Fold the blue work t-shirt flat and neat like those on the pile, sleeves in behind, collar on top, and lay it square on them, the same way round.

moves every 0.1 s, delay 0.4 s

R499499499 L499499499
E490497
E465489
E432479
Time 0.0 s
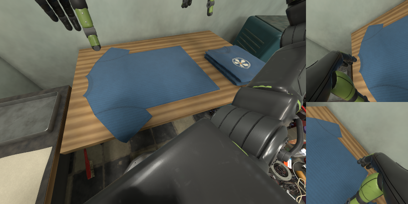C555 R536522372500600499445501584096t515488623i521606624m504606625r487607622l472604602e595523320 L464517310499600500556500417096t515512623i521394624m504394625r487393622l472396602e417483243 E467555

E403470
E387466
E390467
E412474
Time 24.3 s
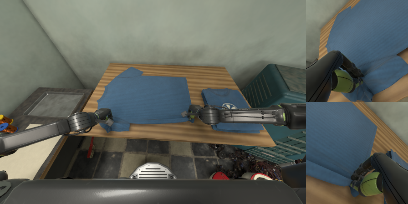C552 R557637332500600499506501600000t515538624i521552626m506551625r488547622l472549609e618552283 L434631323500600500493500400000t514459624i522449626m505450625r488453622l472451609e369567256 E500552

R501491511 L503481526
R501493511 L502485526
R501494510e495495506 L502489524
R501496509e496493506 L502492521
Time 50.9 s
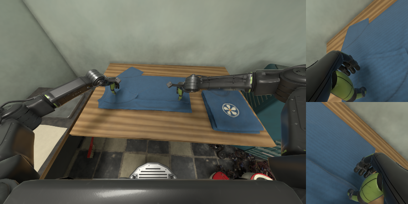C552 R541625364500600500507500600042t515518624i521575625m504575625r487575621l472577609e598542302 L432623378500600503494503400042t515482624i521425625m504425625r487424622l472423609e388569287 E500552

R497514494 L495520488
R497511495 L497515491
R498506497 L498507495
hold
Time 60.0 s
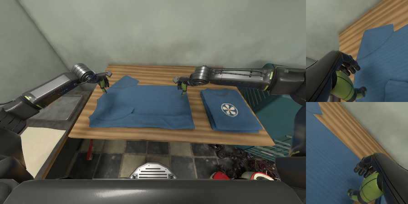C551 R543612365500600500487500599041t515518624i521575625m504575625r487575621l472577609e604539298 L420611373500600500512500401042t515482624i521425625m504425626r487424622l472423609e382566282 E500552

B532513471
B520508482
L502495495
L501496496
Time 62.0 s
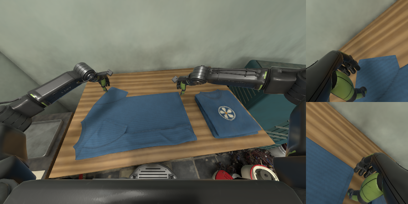C552 R542615368500600499487501599041t515518624i521575625m504575625r487575621l472577609e603540298 L420614377500600499512499401042t515482624i521425625m504425626r487424622l472423609e384566285 E500552

R499518515501501501500 L497518518
R499519514e485510509 L498518516
R499519511e486510508 L499518513501500501500
R499518509 L499518511
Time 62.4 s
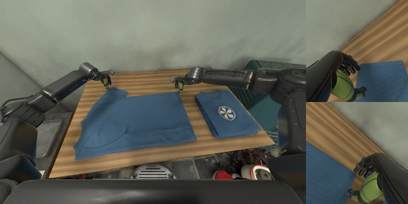C552 R541621375500600499487501599041t515518624i521575625m504575625r487575621l472577609e598544302 L418620387500600499512499401042t515482624i521425625m504425626r487424622l472423609e390568290 E500552

R500519506 L499520507
R499514505 L500515505
R500513503 L500515502
R500510502 L500511501
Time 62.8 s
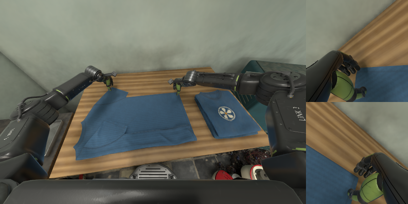C552 R541630381500600500488500599041t515518624i521575625m504575625r487575621l472577609e592549305 L418628394500600500512500401042t515482624i521425625m504425626r487424622l472423609e398571295 E500552

R500505501 L501505500
R500501499
hold
hold
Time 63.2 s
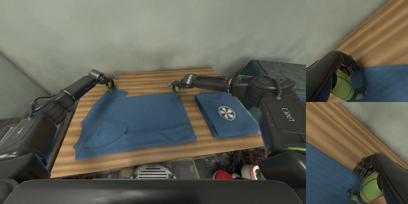C552 R541637383500600500488500599041t515518624i521575625m504575625r487575621l472577609e589554307 L417636396500600500512500401042t515482624i521425625m504425626r487424622l472423609e402574298 E500552

L500499499
R501501498 L500501499
R501504497 L500503498
R501505496 L500504498
R500504496 L501504498
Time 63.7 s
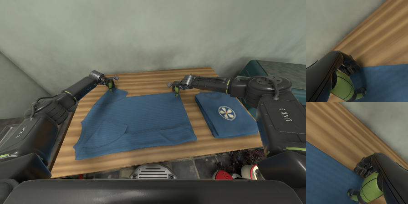C552 R540638384500600500488500599041t515518624i521575625m504575625r487575621l472577609e588555307 L417637397500600500512500401042t515482624i521425625m504425626r487424622l472423609e403575298 E500552

R500503498 L501503498
R500503499 L501503498m500499500
R500503499 Li500499500
R500503499
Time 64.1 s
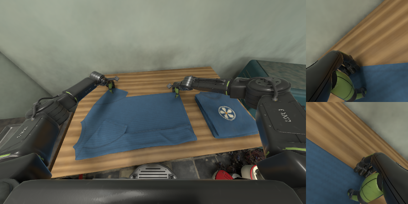C552 R541640383500600500488500599041t515518624i521575625m504575625r487575621l472577609e589556307 L417638397500600500512500401041t515482624i521425625m504425626r487424622l472423609e404575298 E500552

R500502499
R500503499 Lt500499500
Rt501500500 L501503498m500499500
hold
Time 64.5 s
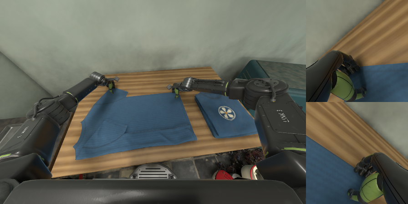C552 R540641383500600500488500599041t515519624i521575625m504575625r487575621l472577609e588557307 L417638397500600501512501401041t515482624i521426625m504425625r487424622l472423609e404576298 E500552

hold
R500503498t501505500i500496500m500496500r500495500l500494500 L501503497t500495500i500504500m500504500r500506500l501505500
R501503497 L501503496
R501503496i500496500m500496500r500495500l500494500 L501503495t500495500m500505500r500506500
R501503496t501505500i500496500m500496500r500495500l500495500 L500503495t500495500i500504500m500505500r500506500l500505500
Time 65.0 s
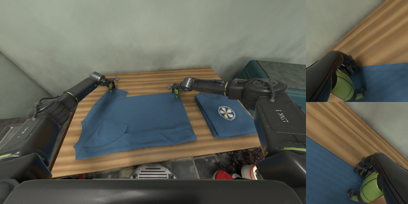C552 R540642383500600500488500599042t514518624i521575625m504575625r487575621l472577609e588557307 L417639397500600501512501401041t515482624i521425625m504425625r487424622l472423609e404576299 E500552

R501503496i500496500m500496500r500495500l500495500 L500504495t501495500i500504500m500505500r500506500
R501503495t501504500i500496500m500496500r500495500l500495500 L500504495i500504500m500505500r500506500l500505500
R501503495t500504500i500496500m500496500r500495500l500495500 L500503494t500495500i500504500m500505500r500506500l500505500
R501503495t500504500i500496500m500496500r500495500l501495500 L501503494t500495500i500504500m500505500r500506500l500505500
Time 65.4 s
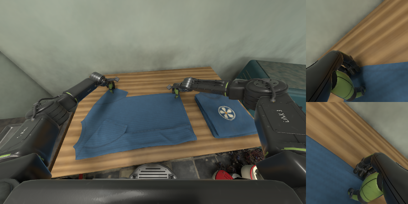C552 R540642383500600500488500599035t514521624i521571625m504571625r487570621l472571609e588557307 L417639396500600501512501401034t514478624i521428625m504429625r487431622l473428609e404576298 E500552

Rt500504500i500496500m500496500r500495500l501495500 L501503495t500495500i500504500m500505500r500506500l500505500
R501503496t500504500i500495500m500496500r500495500l500495500 L500504495t500495500i500504500m500505500r500506500l500505500
R501504495t501504500i500495500m500496500r500495500l500495500 L500503495t501495500i500504500m500505500r500506500l500505500
R501503495t501504500i500495500m500496500r500495500l500495500 L500503494t500494500i500504500m500505500r500506500l500505500
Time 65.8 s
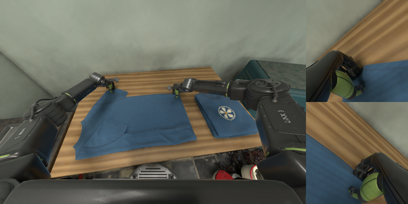C552 R541641381500600500488500599026t515525624i521566625m504566625r487564621l472565609e589557307 L417639395500600501512501401024t515473625i521432625m504435625r487438622l473434609e402576297 E500552

R501503495t501504500i500495500m500496500r500495500l500495500 L500503495t500494500i500504500m500505500r500506499l500506500
R501504495t500504500i500495500m500496500r500495500l500495500 L500504495t500494500i500504500m500505500r500506499l500506500
Rt500504500i500495500m500496500r500495500l500495500 L500503495t500494500i500504500m500505500r500505500l500506500
R501503496t500504501i500494500m500496501r500495500l500495500 Lt500493499i500504500m500505500l500506500
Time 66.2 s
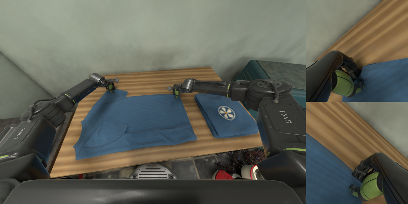C552 R541642380499600500488500599017t514529624i521561625m504561625r487558622l472559609e590557306 L418639394500600501512501401014t515468625i521436625m504441625r487445622l472440609e401576297 E500552

Rt500504500i500494499m500496500r500495500l500495500 Lt500493499i500505500m500506499l500505500
Rt500505500i500493499m500495500r500496500 Lt500492499i500505500m500506499
R501504498t500507500i500493499m500494500 Li500505500
Rt500502500m500494500 Lt500498499i500505500
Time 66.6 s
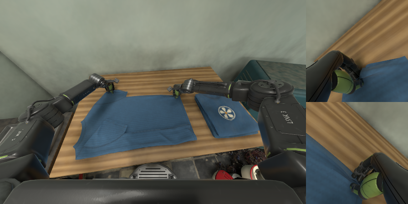C552 R541641380500600501488499599008t514533624i521556626m504556625r487552622l472553609e591557306 L418639393500600501512501401004t515463625i521441625m504446626r487452622l472447610e400576296 E500552

Ri500494498m500494499 L500504498i500506499m500501499
Rt502522493i498489496m501494497 Li500507499
Rt504538482i497482491m501491494 Lt501495498i500503499m500502499
Rt507550471i497476487m501488492 Lt502478492i499510496m501506497
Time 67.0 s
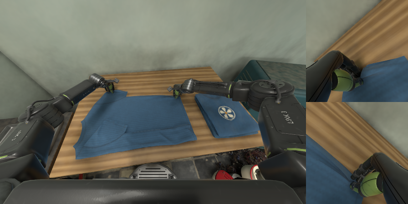C552 R541641379499600501488499599002t515535626i522552626m504552626r487548622l472549609e591557306 L418638393500600501512501401000t515460626i521445626m504449626r487453622l472451610e400576296 E500552

R501504498i497474486 Lt505463482i498518491m501510495
Lt507453472i498524487m502513493
hold
Rm500487493 Li497525486
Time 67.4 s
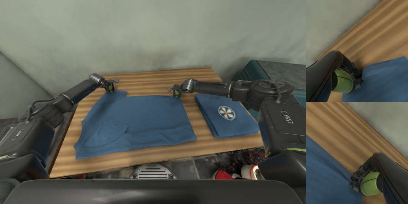C552 R541641379500600500488500599000t515536625i521550626m504549625r487547622l472549609e591557306 L418638393500600501512501401000t515462625i521448626m504450626r487453622l472451610e400576296 E500552

Li498526486m504513493
Rm500486492 Lt508456472
Rt508546472i496472485
hold
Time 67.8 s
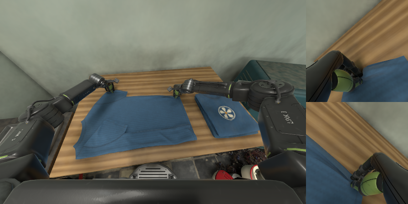C552 R541641379500600500488499599000t515538625i522551626m505550625r487547622l472549609e591557306 L418638393500600501512501401000t514458624i521447626m502451625r487453622l472451610e400576296 E500552

Rt508546472
hold
hold
hold
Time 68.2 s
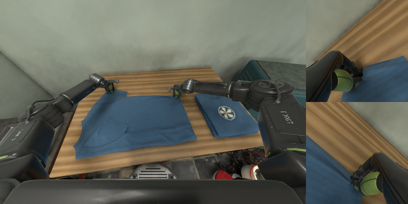C552 R541641379500600501488499599000t514538625i522550626m505550626r487547622l472549609e591557306 L418638393500600501512501401000t514458624i521447626m502451625r487453622l472451610e400576296 E500552

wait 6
R501502498 L500500497
R501501498 L500496496
R501499498 L500492496
R501497497 L501488495
R501496497 L501485493
R501495497 L502484492
R501494497500500499500 L502483491
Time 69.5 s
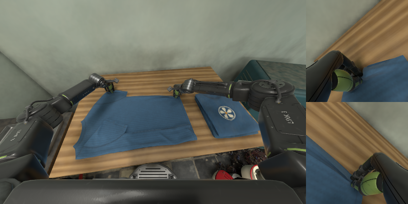C552 R541641379500600500488500599000t514539625i522550626m505550626r487547622l472549609e591557305 L418638392500600500512500401000t514457624i521447626m502451625r487453622l472451610e399576295 E500552

R501493497 L502482490
R501493497 L501481489
R501493497 L502481487
R501493496 L503479485
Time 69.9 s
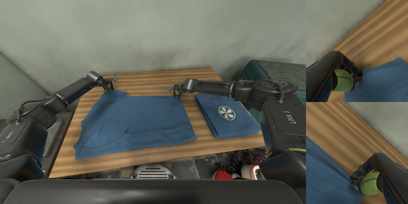C552 R541640378500600500488500599000t514539625i522550626m505550626r487547622l472549609e592556305 L418632389500600500512500401000t514457624i521447626m502451625r487453622l472451610e396574293 E500552

R501492495 L503477483
R501492493 L503475480
R501493493 L504474477499500499500
R501493492 L504475474
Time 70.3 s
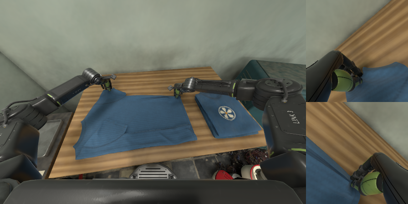C552 R541637377501600500488500599000t514539625i522550626m505550626r487547622l472549609e593555304 L419625384499600500512500401000t514457624i521447626m502451626r487453622l472451610e391571290 E500552

R501494492 L505478472
R501495491 L505481471
R502495491 L505484470
R503495491 L505486468
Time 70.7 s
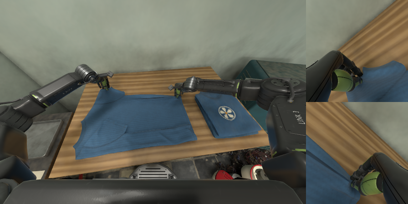C552 R542635375501600500488500599000t514539625i522550626m505550626r487547622l472549609e595553303 L420615375500600500512500401000t514457624i521447626m502451626r487453622l472451610e385567285 E500552

R502496490 L506488466
R502498490e502496499 L506490466
R502498490e502496499 L506493465
R501499490 L506498465
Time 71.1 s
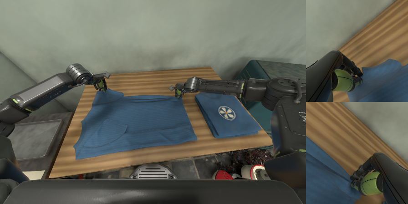C552 R542633372501600500488500599000t514539625i522550626m505550626r487547622l472549609e598552302 L422607363500600500512500401000t514457624i521447626m502451626r487453622l472451610e379563278 E500552

R502500490 L506502465
R502501490 L506504466
R502501491 L506507465
R501502491 L505509467
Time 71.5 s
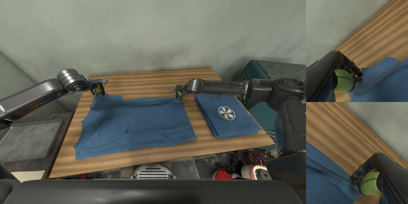C552 R543632368501600500488500599000t514539625i522550626m505550626r487547622l472549609e600551300 L424604348500600500512500401000t514457624i521447626m502451626r487453622l472451610e373560270 E500552

R501502491 L505511469
R502503491 L505513470499501500500
R502503492 L505515471498501500500
R502503493 L504516473497500499500
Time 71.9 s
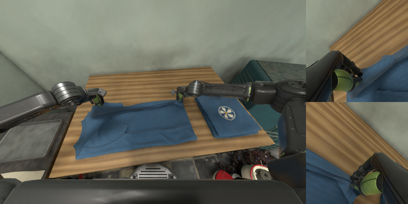C552 R543633364501600500488500599000t514539625i522550626m505550626r487547622l472549609e602551299 L427607334500600499512499401000t514457624i521447626m502451626r487453622l472451610e370559262 E500552

R501503493 L504518475497500499500
R501503494 L504518478497500500500
R501503495 L503517482498500500500
R502503496 L502516485498500500500
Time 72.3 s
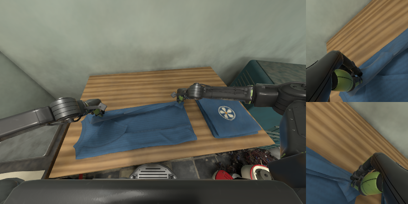C552 R543634361500600500488500599000t514539625i522550626m505550626r487547622l472549609e604552298 L429614322500600498512498401000t514457624i521447626m502451626r487453622l472451610e368558256 E500552

R501503496 L502515487498500500500
R501503497 L502513489498500500500
R501503498 L502512492
R501502498 L501512493499500500500
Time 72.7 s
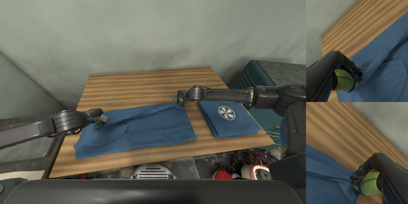C552 R544636359501600500488500599000t514539625i522550626m505550626r487547622l472549609e605554297 L430622313501600494512494401000t514457624i521447626m502451626r487453622l472451610e367559252 E500552

R501502498 L501511493499500500500
R501502498 L501510494499500500500
R501501498 L501508496499500500500
R500501498 L501507497499500500500
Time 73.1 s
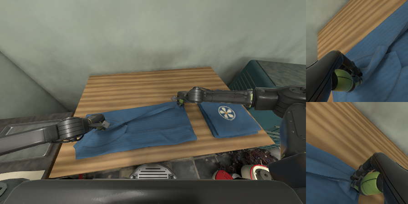C552 R544637358501600500488500599000t514539625i522550626m505550626r487547622l472549609e605555297 L431628309501600492512492401000t514457624i521447626m502451626r487453622l472451610e367560252 E500552

R500501499 L501506497
L501503498499500500500
hold
L500499500
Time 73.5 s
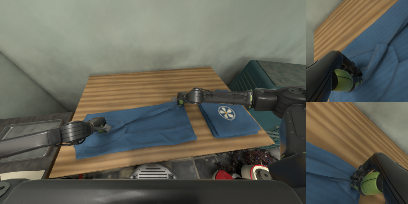C552 R544638358501600500488500599000t514539625i522550626m505550626r487547622l472549609e605555296 L431632308501600490512490401000t514457624i521447626m502451626r487453622l472451610e367562252 E500552

hold
hold
hold
R501499497
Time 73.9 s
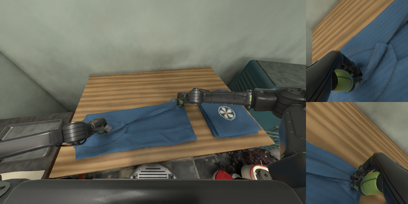C552 R544639358501600500488500599000t514539625i522550626m505550626r487547622l472549609e605556296 L431634307501599489512489401000t514457624i521447626m502451626r487453622l472451610e368563252 E500552

R501499495
R502499494
R502498494
R501498494
R500498495500500501500
R501499496
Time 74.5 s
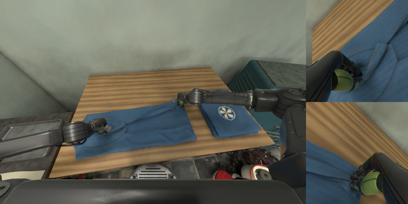C552 R544639357501600500488500599000t514539625i522550626m505550626r487547622l472549609e605556296 L431634307501599489512489401000t514457624i521447626m502451626r487453622l472451610e368563252 E500552

R501499498
hold
hold
R500499500498500500500t508545473i496473485m500486492l500501500 L500499499498500499500t507457473
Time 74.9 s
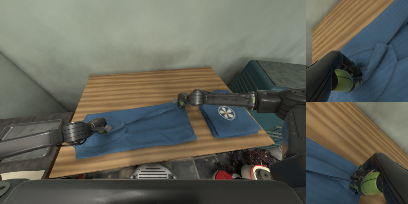C552 R544638355500600500488500599000t514539625i522550626m505550626r487547622l472549609e607556295 L431634307501599489512489401000t514457624i521447626m502451626r487453622l472451610e368563252 E500552

R499499501496500499500t505532484i498485493m499495496r499507501l498507501 L500499500496500498500t505471484i499516493m503505496r500493501l498494501
R499499501496500499500t502504496i499508500m499513499r499517501l498517502 L500499501496499498500t502500497i500495499m502488500r499483501l498483501
R500499500496500499500t502482500i501521500m500521500r500526500l500523501e494493506 L500499500496499498500t501522500i499482500m500477500r499477500l500476500
R501498498496500500500t504477501i503521500m501519500r500520499l502522499 L500499498495500498500t500528501i498479500m501481500r500479499
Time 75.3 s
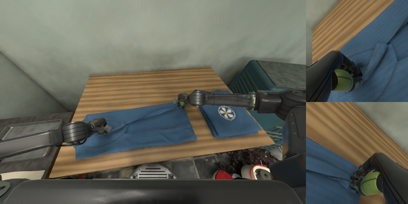C552 R545638354500600500488500599000t514539625i522550626m505550626r487547622l472549609e607556295 L431634307501599489512489401000t514457624i521447626m502451626r487453622l472451610e368563252 E500552

R501498496496500500500t502475501i503521498m500516500r501512499 L501498496495500497500t500527501i498480499m501483499r501487499
R502499494495500499500t500489500i501509499m500507500r501506499 L502498495495499497500t500511500i499491499m501493499r501493499l501493499
R501498493495500499500t500498500i500502500 L502498494495499498500t500502500i499498500m500496500
R501498493496500500500 L501499494495500498500
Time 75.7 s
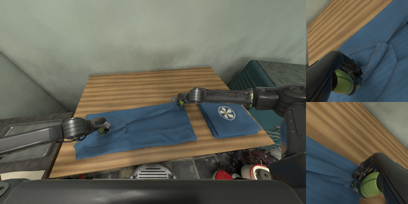C552 R544639355501600493488507599015t515534623i520563626m504565625r487567622l471567611e605554297 L431634307505598482512482402014t515465623i522437626m503435626r486435623l471432610e368562253 E500552

R501499492496500500500 L501499494495500498500
R502498492496500499500 L501499493495499498500
R502498492496500499500 L502499493495499498500
R501498492496500500500 L502499493496500498500
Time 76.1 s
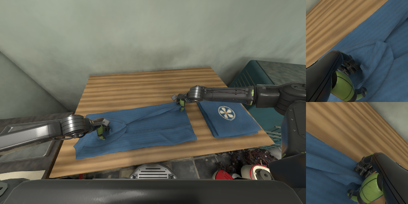C552 R545638352502599486488514598043t515517624i521576625m504575625r488576621l472577609e604552297 L432634305509596475512474404043t515483624i521424625m504425625r487425621l472423609e367561253 E500552

R501499492495500500500 L502499493496500498500
R501498492495500499500 L502499492495500498500
R502498491496500499500 L502498492495499498500
R501499491 L502499492
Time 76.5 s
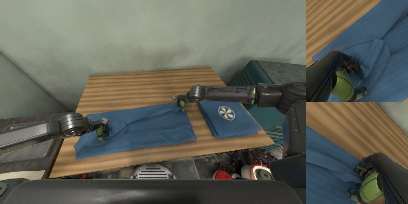C552 R545638349502598480488520597042t515518624i521575626m504575625r488576621l472577609e605551297 L432634302512594468512466407042t515482624i521425626m504424625r487425621l472423609e367561252 E500552

R501499490 L502499491499500499500
R502499490 L502499490
R502499490 L502499491
R501500490 L503499491
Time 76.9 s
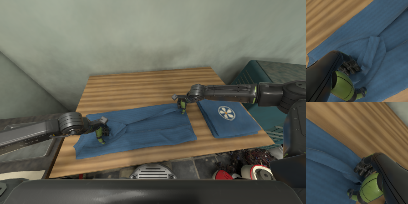C552 R546637345503597474489526596042t515518624i521575626m504575625r488576621l472577609e605550297 L433633299515591462511460409042t515482624i521425626m504424625r487425621l472423609e367560252 E500552

R502500490 L503499491
R502499490e502497498 L503499491
R502499490 L502499491
R501499490 L502499491
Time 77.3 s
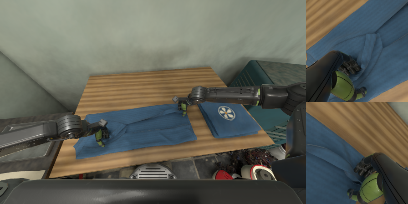C552 R546637342503597474489526596042t515518624i521575626m504575625r488576621l472577609e607550296 L434633296516591461511460409042t515482624i521425626m504424625r487425621l472423609e367559250 E500552

R502499489 L502499490
R502499489 L503499490
R502499490 L503499490
R501500489 L503499491
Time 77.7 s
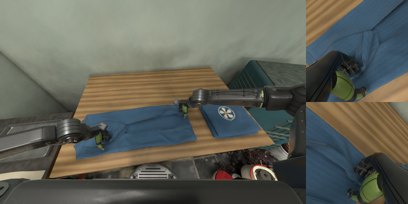C552 R546638338503597474489526596042t515518624i521575626m504575625r488576621l472577609e608550294 L435634292515591461511460409042t515482624i521425626m504425625r487425621l472423609e366559249 E500552

R501500490 L502499492
R501499493 L501500494
hold
hold
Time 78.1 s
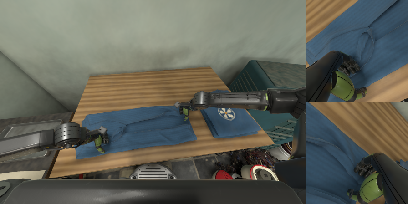C552 R547638334503597474489526596042t515518624i521575626m504575625r488576621l472577609e610550292 L436634288515591461511460409042t515482624i521425626m504424625r487425621l472423609e366558248 E500552

hold
hold
hold
R500494498501498500500 L501495500499503499500
R501488498501496500500 L500490500499506499500
